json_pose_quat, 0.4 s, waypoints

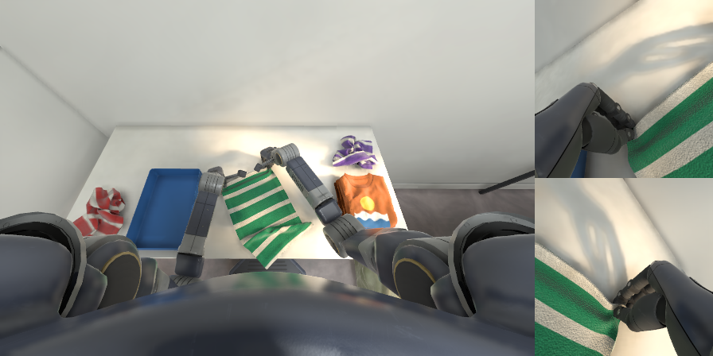R 537 -1 20, -3 -1 -100, 87 49 -3, 0, tips 15 40 124, 22 53 126, 2 50 126, -12 47 121, -28 49 109. L 446 196 21, -3 -1 -100, -94 -35 3, 0, tips 15 -39 124, 22 -52 126, 6 -48 125, -13 -47 122, -28 -48 109. Base. Head 0 62. Camera 98 0 730, 47 0 -88, 0 -100 0
{"right": {"position": [0.537, -0.001, 0.020], "rotation": [0.008, -0.502, -0.864, 0.012], "gripper": 0.000, "thumb": [0.015, 0.040, 0.124], "index": [0.022, 0.053, 0.126], "middle": [0.002, 0.050, 0.126], "ring": [-0.012, 0.047, 0.121], "little": [-0.028, 0.049, 0.109]}, "left": {"position": [0.446, 0.196, 0.021], "rotation": [0.012, 0.820, -0.571, -0.009], "gripper": 0.000, "thumb": [0.015, -0.039, 0.124], "index": [0.022, -0.052, 0.126], "middle": [0.006, -0.048, 0.125], "ring": [-0.013, -0.047, 0.122], "little": [-0.028, -0.048, 0.109]}, "base": [0.000, 0.000, 0.000], "head": [-0.001, 1.081]}

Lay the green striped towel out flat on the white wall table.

{"right": {"position": [0.535, -0.001, 0.061], "rotation": [-0.008, -0.502, -0.865, -0.016], "thumb": [0.020, 0.078, 0.104], "index": [0.019, 0.028, 0.114], "middle": [0.006, 0.036, 0.120]}, "left": {"position": [0.445, 0.194, 0.061], "rotation": [-0.014, 0.819, -0.574, 0.009], "thumb": [0.020, -0.077, 0.104], "index": [0.018, -0.027, 0.114], "middle": [0.005, -0.039, 0.120]}}
